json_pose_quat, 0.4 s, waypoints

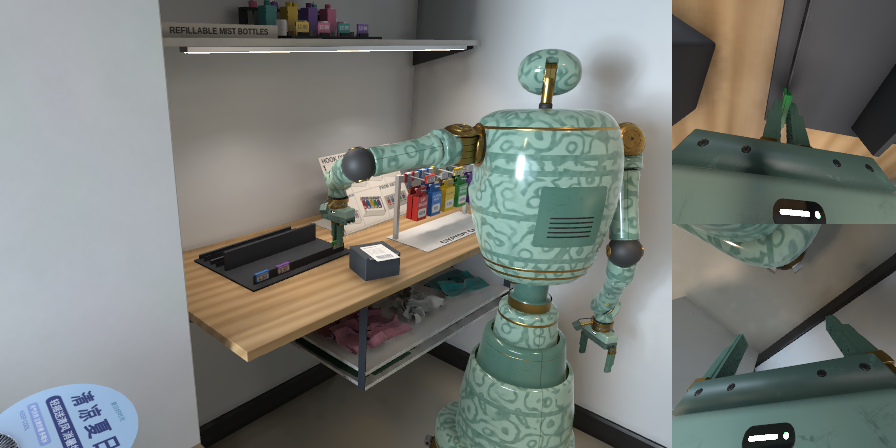R 87 -311 468, 0 0 -100, 98 18 0, 110. L 238 568 870, 0 0 -100, 76 65 0, 9. Base. Camera -1388 732 1500, 94 -9 -33, -9 -100 1
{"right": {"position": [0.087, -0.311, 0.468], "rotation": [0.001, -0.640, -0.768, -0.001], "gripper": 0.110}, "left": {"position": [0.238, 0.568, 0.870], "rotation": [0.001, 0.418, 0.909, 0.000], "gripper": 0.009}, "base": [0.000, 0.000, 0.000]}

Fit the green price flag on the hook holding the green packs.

{"right": {"position": [0.087, -0.311, 0.467]}, "left": {"position": [0.246, 0.554, 0.990], "rotation": [-0.001, 0.421, 0.907, 0.001], "gripper": 0.000}}
